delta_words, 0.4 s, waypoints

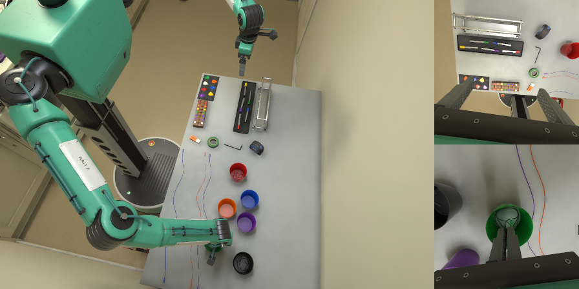R -7 1090 104, -8 100 -5, -99 -7 12, 4. L 116 753 769, 0 100 0, -28 0 -96, 110. Camera 1182, 0 89 45, 100 0 0

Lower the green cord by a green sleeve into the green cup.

R left 3 down 47 near 3 tipaway 0 close 4 L right 0 tipaway 0
